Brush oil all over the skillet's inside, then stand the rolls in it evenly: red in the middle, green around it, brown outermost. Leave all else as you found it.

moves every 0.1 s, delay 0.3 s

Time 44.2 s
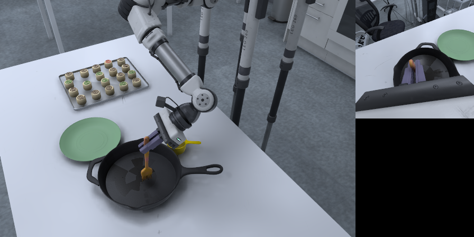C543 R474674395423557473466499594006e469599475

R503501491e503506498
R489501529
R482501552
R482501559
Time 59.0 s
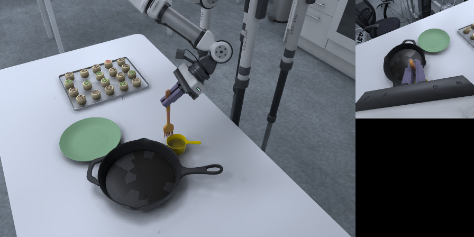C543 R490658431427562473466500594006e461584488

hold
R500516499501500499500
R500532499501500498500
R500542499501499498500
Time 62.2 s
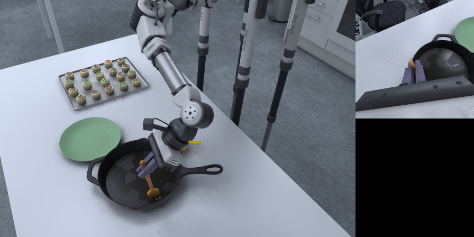C543 R474675374435573478466499594006e478606467

R477502549e463488534
R477502548e467489534
R476502549
R476502549
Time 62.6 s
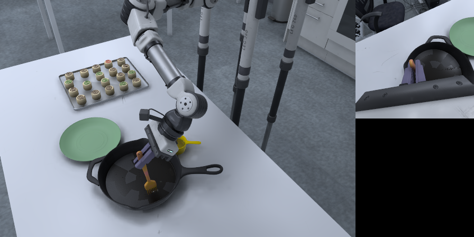C543 R470675386436572475465502594006e467602476

R476502549
R477502549
R478502550
R482502545
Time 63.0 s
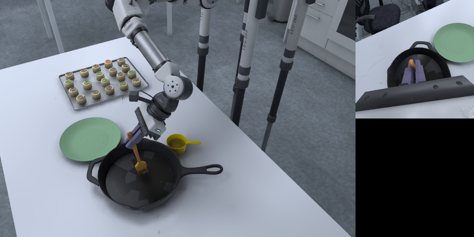C543 R461675405436572475465502594006e454597491

R494502514
R507502478
R514502455
R515502449
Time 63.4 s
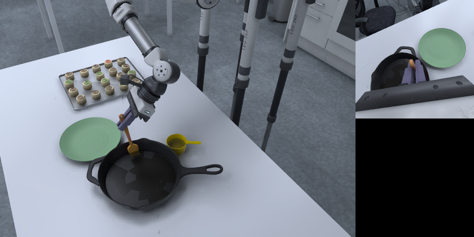C543 R453675423436572475465502594006e446591506

R514502448
R513502448
R513502448
R514502448
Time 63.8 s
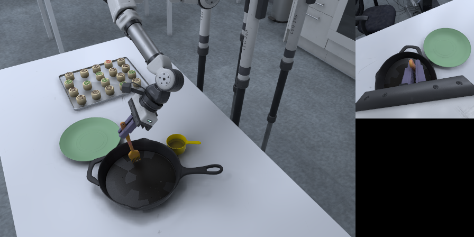C543 R456675411435572478466498594006e452594495

R514502449
R514502449
R515502449
R515502456
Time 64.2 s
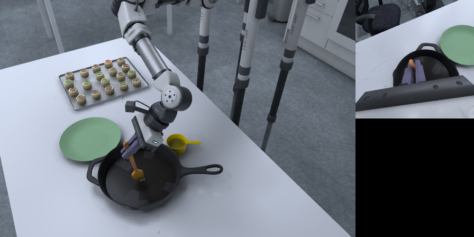C543 R461675391435572478466498594006e462600480

R504502490
R490502528
R478502551e451484537
R473502556e455486539
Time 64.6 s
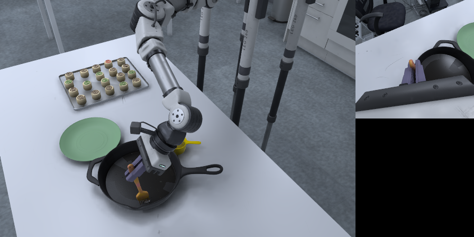C543 R466675372434572478466498594006e478607468

R473502555
R472502555
R472502555
R472502555
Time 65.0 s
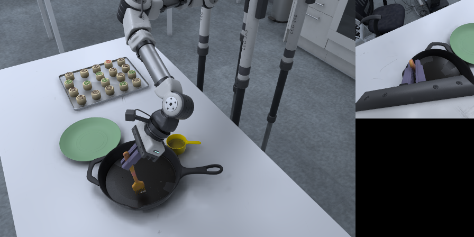C543 R460675386435572474465502594006e463602479

R474502556
R479502550
R493502517
R507502478
